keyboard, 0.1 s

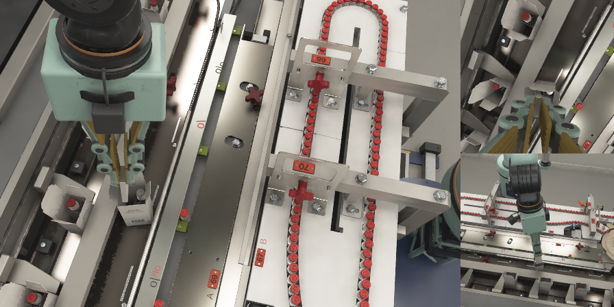R -146 567 247, -13 98 -13, 99 14 9, 9. Camera 709, 2 90 43, 100 -3 0

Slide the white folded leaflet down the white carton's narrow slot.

> a1 f6 s1
